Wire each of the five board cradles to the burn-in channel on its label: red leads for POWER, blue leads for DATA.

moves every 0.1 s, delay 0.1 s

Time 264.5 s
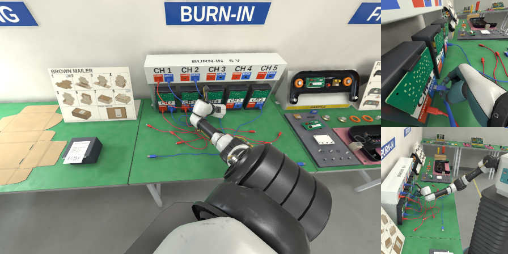C549 R548664424503575566600500496001t513536624i518560627m507545563r490543556l478542551e547619319 E451549

R496497504500502500500
R495496506500504500500t505523491i503472487
R493496508501504500500t505525490i503470486
R493497508501503500500
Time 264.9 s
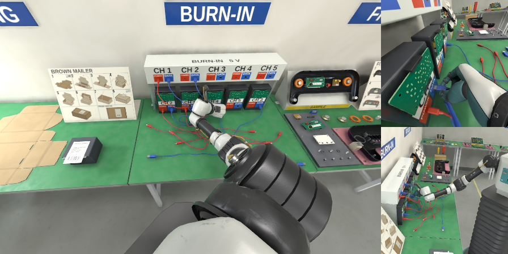C549 R547663425506575565600499492001t512537623i516560626m507545563r490543556l478542551e543618321 E451549

R494497509
R494497510
R495498510
R495498510
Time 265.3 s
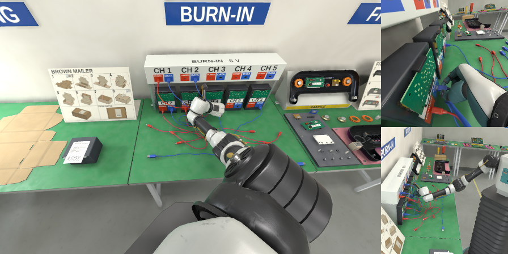C549 R547663427508575565599499489000t510538623i516561627m507545563r490543556l478542551e539617323 E451549

R495499510
hold
hold
hold
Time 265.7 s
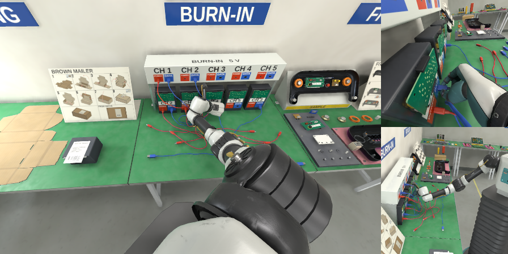C549 R547663428508576565599499489000t510539623i516561627m507545563r490543556l478542551e538617324 E451549

hold
R496498504t507520492i505471488m500500501l500500501
R497499502t505508497i502484494m500500503r500499502l500500503
R498499501t505494501i501499498m500497507r500498507l501498507
R498498498t504489502i500505499m499499509r500498508l500498504
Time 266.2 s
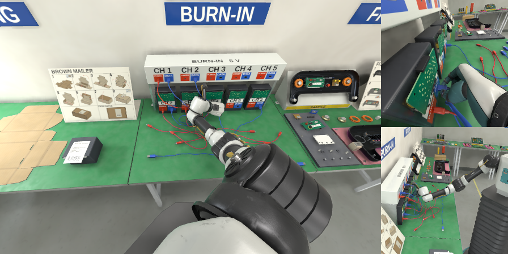C549 R547663427508575565599499489001t511538623i515562626m507545565r490542558l478541553e540617323 E451549

R499495494t504489501i500505499r500499506l500499502
R499491487m500500504r500499503l500500502
R498483477t500498500m500500502r500500502
R495475468
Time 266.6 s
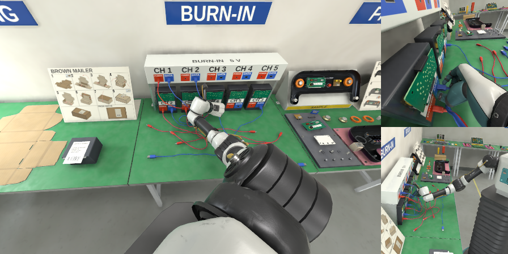C549 R547661424507575566600500490013t515527624i515567625m506544574r490540565l478540558e546619318 E451549

R491469461500498500500i500499500l500500501
R488466457499497500500
R483464453499494500500
R478463450498491500500
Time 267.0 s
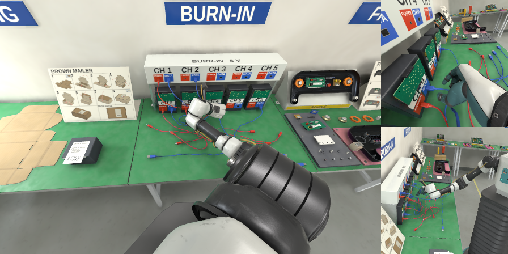C549 R543650409505575566600500493013t515527624i515566625m506544574r490540566l478540559e561618312 E451549

R473464448498487501500
R469467448497484501500
R467477455497480500500
R465489464497476500500
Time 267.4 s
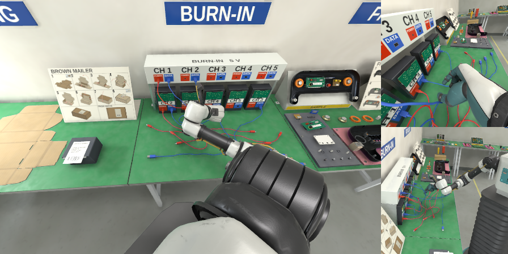C549 R532637389492577564599501511013t515527624i515566625m506544574r490540566l478540559e571617305 E451549

R465500474497474500500
R468508482497472500500
R471512488497472500500
R474514489497471499500
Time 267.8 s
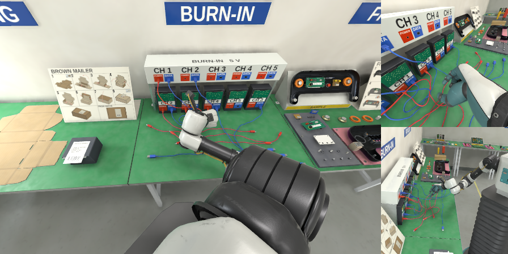C549 R519638379471579554589501546013t515527624i515566625m506544574r490540566l478540559e575619298 E451549

R476512488498471500500
R477511487499471500500
R478510487498471500500
R477511487498471500500
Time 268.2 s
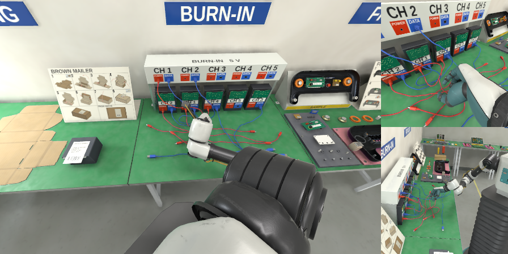C549 R509643374454581537565502576013t515527624i515566625m506544574r490540566l478540559e585610298 E451549

R476511486498471501500
R474513485499472502500
R472512485499473502500
R471511486499476503500
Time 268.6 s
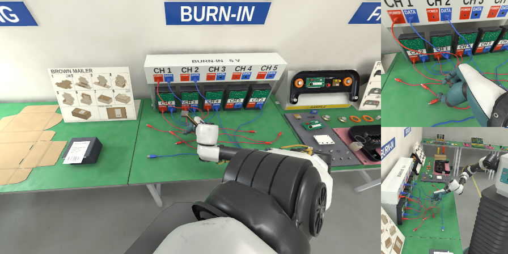C549 R499648367443581515531505595013t515527624i515566625m506544574r490540566l478540559e590603300 E451549

R474510490500482502500
R479511495500487502500
R486508499500492501500
R493504500
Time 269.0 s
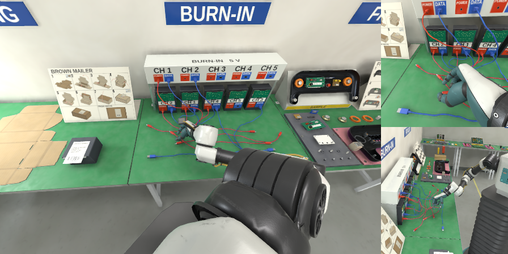C549 R490653364439579500508506600013t515527624i515566625m506544574r490540566l478540559e585611295 E451549

hold
hold
hold
hold
B500502500
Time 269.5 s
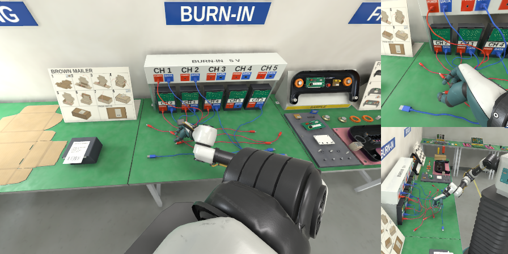C549 R489653364439579499506506600013t515527624i515566625m506544574r490540566l478540559e585612295 E451549

B501510501
B503521503
B504527504
B503522503
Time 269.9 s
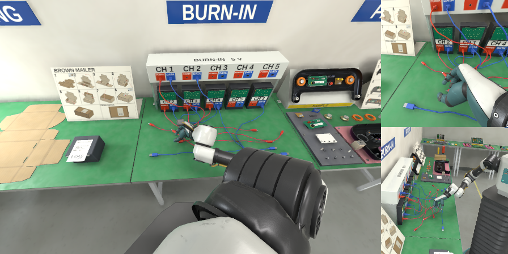C549 R489653363439579499506506600013t515527624i515566625m506544574r490540566l478540559e584612293 E451549

hold
hold
hold
R502500502
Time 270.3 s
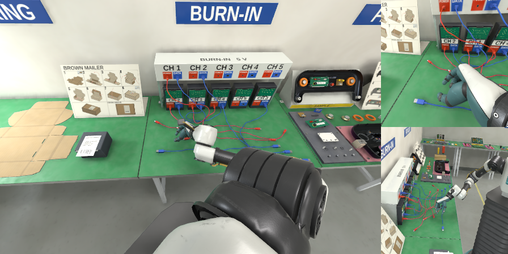C549 R490654364439579499506506600013t515527624i515566625m506544574r490540566l478540559e585611295 E451549

hold
hold
hold
hold
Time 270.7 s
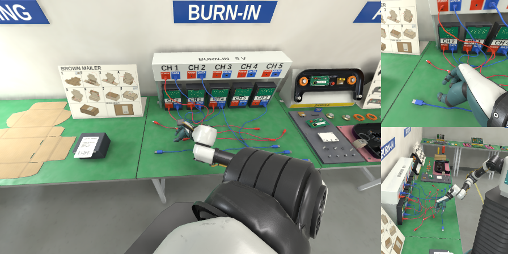C549 R489653363439579499506506600013t515527624i515566625m506544574r490540566l478540559e585612294 E451549

hold
R491498495500499500500
R482497489501497501500
R471501482502495502500
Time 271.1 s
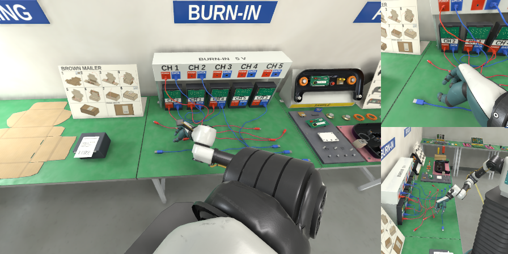C549 R486653361438579499505505600013t515527624i515566625m506544574r490540566l478540559e581617291 E451549

R467508480503493502500
R470519482503493502500
R478527487503493502500
R489528493502495501500
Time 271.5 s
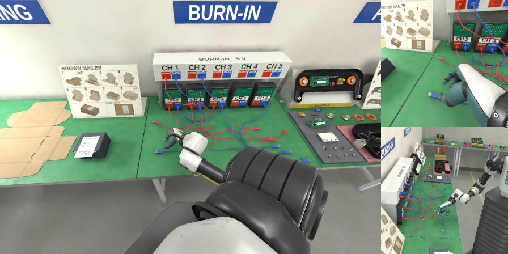C549 R476660355436577496495501600013t515527624i515566625m506544574r490540566l478540559e566630277 E451549

R495522497
R499512499
hold
hold
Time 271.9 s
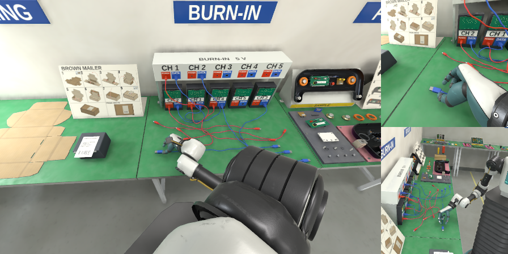C549 R475666354436577495493501600013t515527624i515566625m506544574r490540566l478540559e564631274 E451549

hold
R499499500
R498500500
R495504499501500501500
R491508499
R490511498
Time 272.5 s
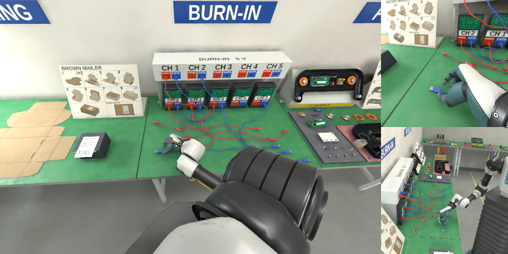C549 R474667354436576495493500600013t515527624i515566625m506544574r490540566l478540559e561632273 E451549

R490511499t500505500i500496500
R494511499
R496507500t500505500i500496500
R498503500t500505500i500496500
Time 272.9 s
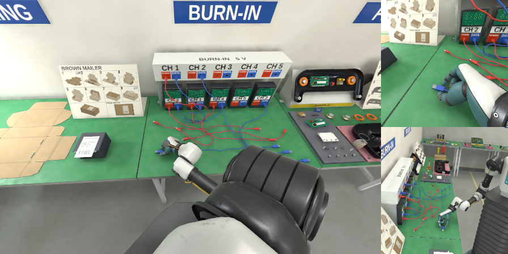C549 R471672354435576496493500600007t515531624i516563625m506544574r490540566l478540559e557634271 E451549

Ri500496500
Rt499505500i500495500
Rt499502499i500499500
Rt500509497i501493498m500500499r500500499l501500500
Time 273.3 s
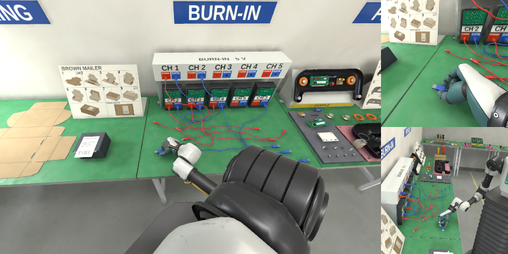C549 R470672354435576496493500600004t516532625i516560626m506544574r490540566l478540559e557634272 E451549

Rt500515495i502487495m500500497r500500497l501500498
Rt501519493i503484493
R499496500i503485494m500500497r500500497l501500497
R500488500500501499500m500500497r500500497
R502477502498504499500t500515495i502487495m500500497r500500497l500500498
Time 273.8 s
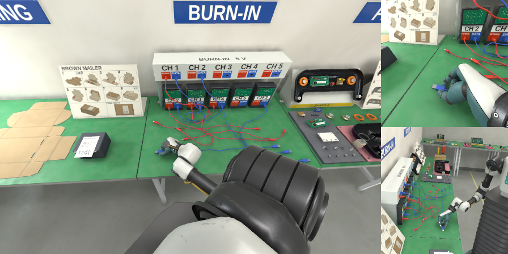C549 R471671354435576496493500600002t516535624i516559625m506544571r490540563l479540556e557634272 E451549

R506467505495508498500t500509497i501491497m500500497r500500497l500500498
R513463511492513496500t500507498i500493498m500500497r500500497l500500498
R520465517490517494500m500500497l500501498
R525473522489518494500t501510497i501490497m500500497r500501498l500501498
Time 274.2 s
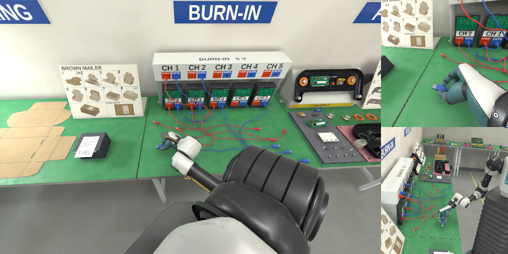C549 R474659357438578498506508600003t515534624i516560625m506544567r490540559l479540553e560632279 E451549

R526480524489517495500t501511497i502488496m500500497
R524487522491514496500t501509498i502490497r499501498l500501499
R519493517494510497500t501508498i501492498m500501499r499501499l500501499
R513496511497506498500r500502499
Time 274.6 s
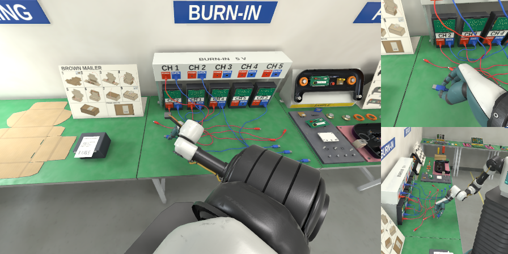C549 R485653366442582500528520594003t515534624i516559625m506544564r490541557l478541552e567625293 E451549

hold
Rr500501500
hold
hold
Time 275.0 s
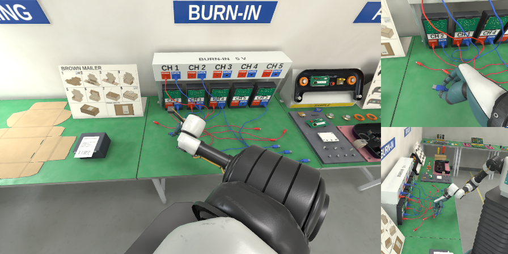C549 R487652368443582501532521593003t516534624i516560626m506545563r490543557l478542551e569623295 E451549

hold
hold
R500499499
hold
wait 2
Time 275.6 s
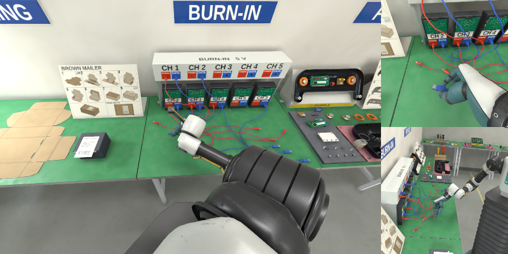C549 R487652368443582501532521593003t516534624i516560626m506545563r490543557l478542551e569623295 E451549

B500497500
B499489500
B498479499
B498474499
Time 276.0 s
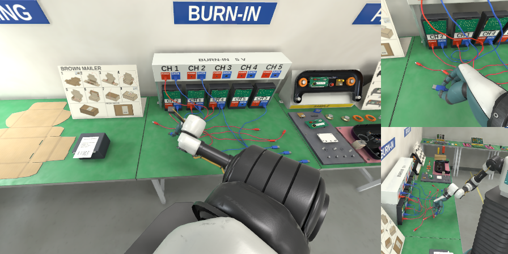C549 R488652369444583501532521593003t516534624i516560626m506545563r490543557l478542551e571623297 E451549

B499478499
B499488499
hold
hold
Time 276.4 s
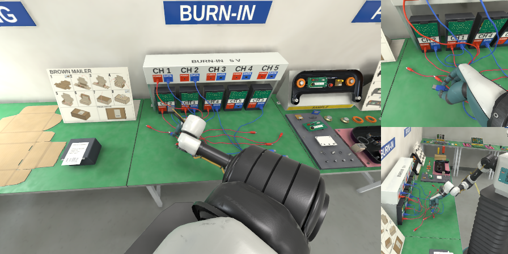C549 R486653367443582500531521593003t516534624i516560626m506545563r490543557l478542551e567624293 E451549

hold
hold
hold
hold
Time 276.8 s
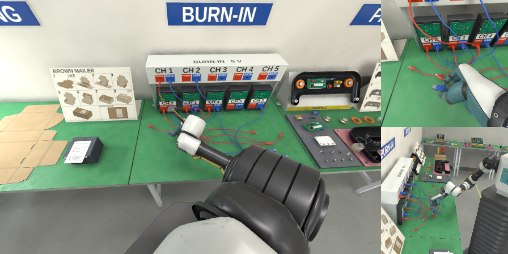C549 R488652368443583501532521593003t516534624i516560626m506545563r490543557l478542551e570623296 E451549

hold
hold
hold
hold
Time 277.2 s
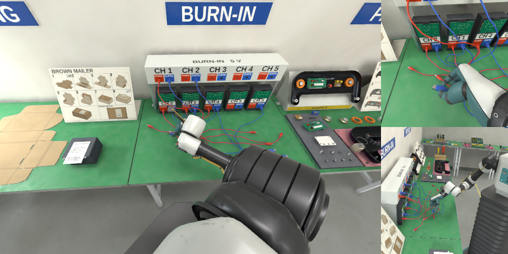C549 R487652368444583501532521593003t516534624i516560626m506545563r490543557l478542551e569623295 E451549

hold
R505495500500503499500
R510492499499506499500
R512489501498511498500
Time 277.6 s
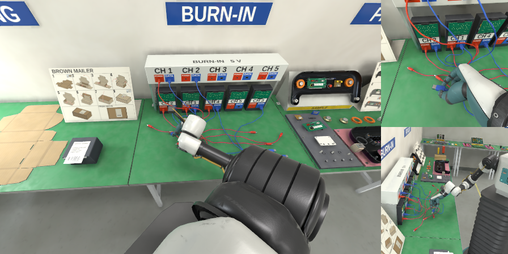C549 R489651368444583502535521591003t516534624i516560626m506545563r490543557l478542551e571622296 E451549

R509488504498516497500
R502488507499521496500
R498488507501524495500t502509498i502491497
R501488506502525495500t502510497i502489496
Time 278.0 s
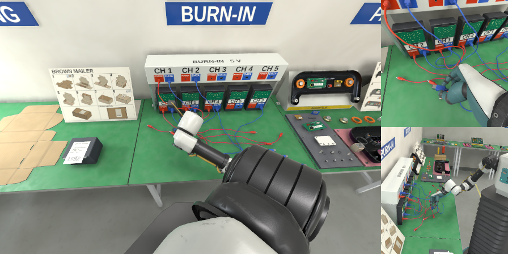C549 R492647371450585515558520579003t516534624i516560626m506545563r490543557l478542551e559628294 E451549

R510488505504525496500t502512496i502487495
R525488505505524496500t501510497i501490497m500500499r500501499
R539488505506522497500t500509497i501492497
R549490507507519497500t500508498i501493498
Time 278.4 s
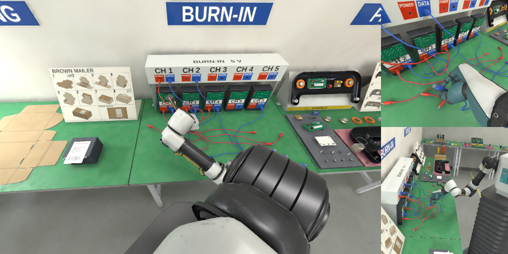C549 R502642374463586535582513556003t517534624i516559625m506545563r490543556l478542551e554631294 E451549

R553493508507516498500m500500501
R552497511506513498500
R548501513505510498500i501492497r500499501
R543505516505508499500
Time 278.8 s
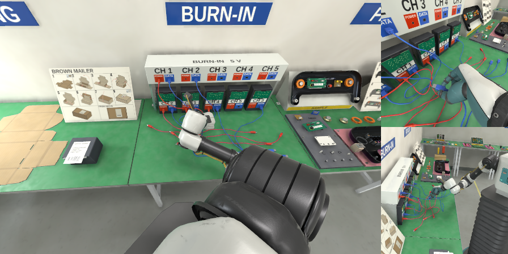C549 R522642379472583548591506541003t516534625i516560625m506545563r490543556l478542551e578614303 E451549

R541509520504508499500
R538513524504508499500
R531517528504507499500t500509497i501490497r499501499
R522520529503505500500t501511497i502489497
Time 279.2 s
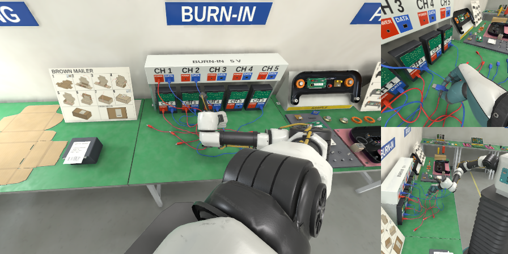C549 R538647389478580556595503532003t516534625i516559625m507545564r490543557l478542551e590592313 E451549

R513519524502503500500t500513496i502487496m500500499
R506514518502502499500t501514496i503485495
R501507509t501516495i503484494
Rt501514495i502485494
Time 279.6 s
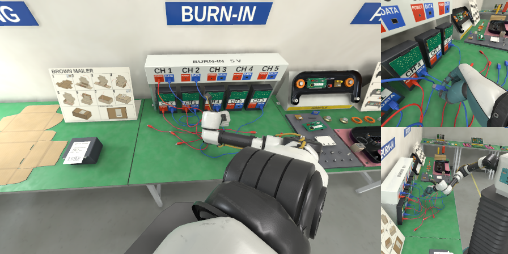C549 R542653397481579558596502529003t516534625i517559625m507545563r490543556l478542551e585603308 E451549

Rt500509497i500491497
R499499499t500507498i501492498
Ri501493498m500500501
B499497495
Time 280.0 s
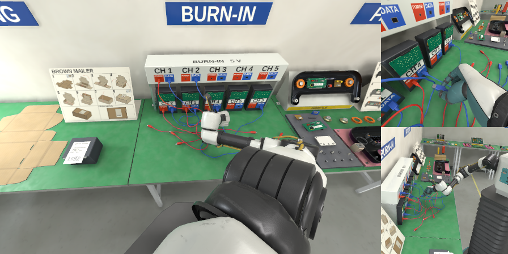C549 R542653397481579558596502529003t516534625i516559625m507545563r490543556l478542551e585603308 E451549

B496489484
B492480471
B490475463
B490475462
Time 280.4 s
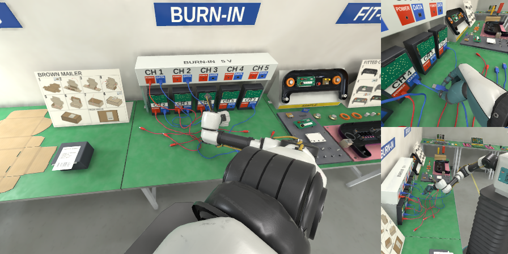C549 R543654397481579558596502529003t516534625i516559625m507545563r490543556l478542551e586603308 E451549

B492480469
B496489483
hold
hold
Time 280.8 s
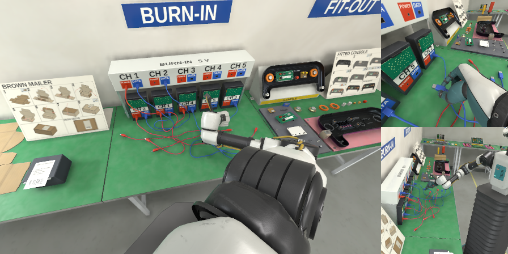C549 R540653396480579558596502529003t516534625i516559625m507545563r490543556l478542551e583603307 E451549

hold
hold
hold
hold
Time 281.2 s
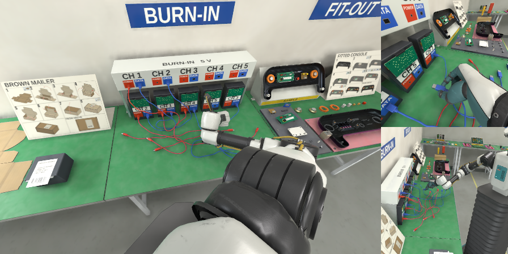C549 R542653397481579558596502529003t516534625i516559625m507545563r490543556l478542551e585603308 E451549

hold
hold
hold
hold
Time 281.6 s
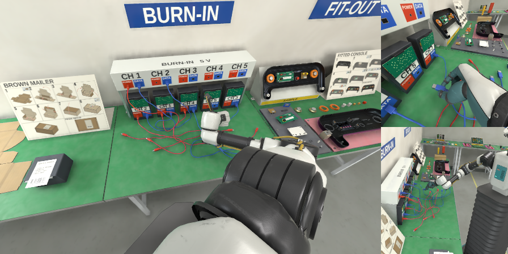C549 R542653397481579558596502529003t516534625i516559625m507545563r490543556l478542551e585603308 E451549

R506502506500501500500
R514506514501502500500
R517511527502503499500
R515514537502505499500
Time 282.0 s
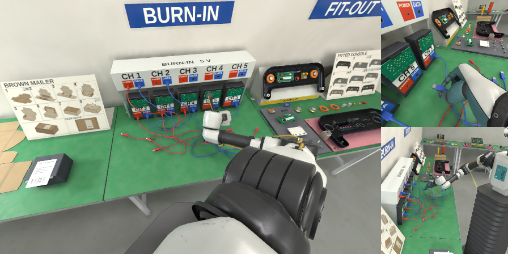C549 R546656402482578560596501527003t516534625i516559625m507545563r490543556l478542551e583604309 E451549

R508516541502505500500t500509498i501491497
R501514540503505500500t500511497i502489496
R496511532502503499500t500513496i502488496
R494507522t501514495i503487495m500500499
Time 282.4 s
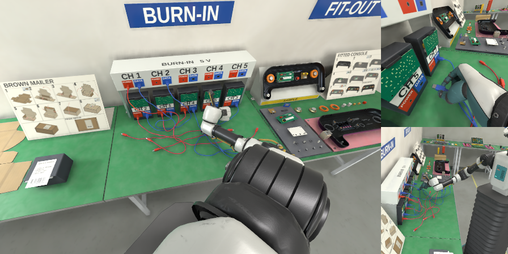C549 R548662418486577562598500521003t516534625i516559625m507545563r490543556l478542551e568615312 E451549

R496502511t501516494i502485494
Rt501514496i502486495
R499498500t500508498i501492497
Ri501493498
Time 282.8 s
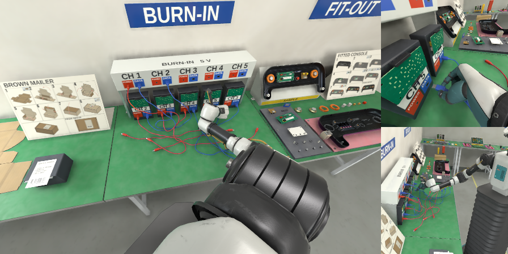C549 R548663421487577563598500521003t516534625i516559625m507545562r490543556l478542551e563616313 E451549

Rm500500501
R500498502502501500500
R499499505504502501500t501508498
R499500508504502501500
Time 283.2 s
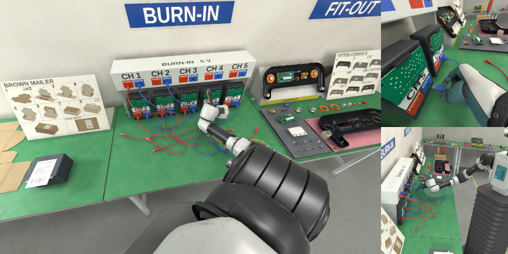C549 R547663422487575565598500519003t516534625i516560625m507545563r490543556l478542551e562617313 E451549

R498500507
R498498507
R498498506
R497497507501502500500
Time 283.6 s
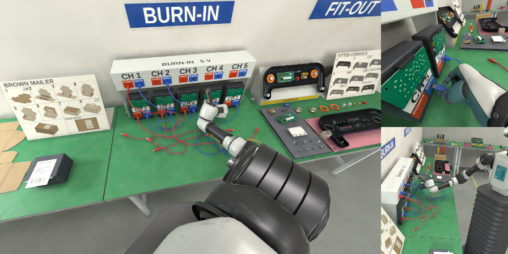C549 R547664425487574566598500519003t516534625i516560625m507545563r490543556l478542551e558617315 E451549

R497498506500504500500
R497497505500504500500i501491497
Rt503510497i502489496
Rt503512497i502487496
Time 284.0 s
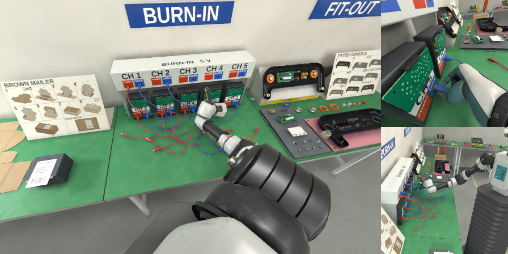C549 R546664427490574566599500514003t514534625i516559625m507545563r490543556l478542551e554618317 E451549

Rt503514496i502486495
R498498502t504515495i503484494m500500499
Rt505519493i504480492
R497498504501503500500t505525490i505475489
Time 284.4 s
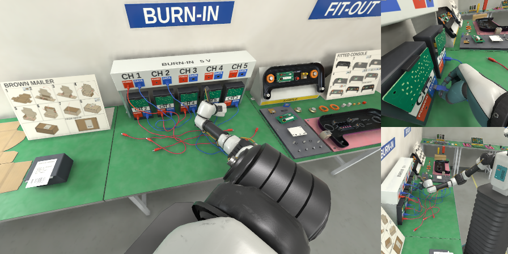C549 R546664427490574566599500514002t515535624i517559625m507545563r490543556l478542551e553618317 E451549

R496497506501505500500i504474488
R494497507500505500500t505525490
R494498507
R494498508501501500500t507524490
